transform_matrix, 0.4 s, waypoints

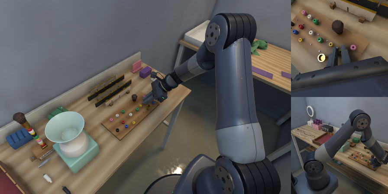R 497 -220 29, 49 45 -75, 69 -73 1, 13. Base. Camera 225 267 659, 33 -59 -73, -82 -56 8
matrix: 0.542 0.685 0.486 0.497 0.518 -0.728 0.449 -0.220 0.661 0.009 -0.750 0.029; gripper: 0.013
base: 0.000 0.000 0.000

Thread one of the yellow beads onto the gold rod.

matrix: 0.537 0.691 0.483 0.497 0.522 -0.723 0.453 -0.219 0.662 0.009 -0.749 0.048; gripper: 0.007
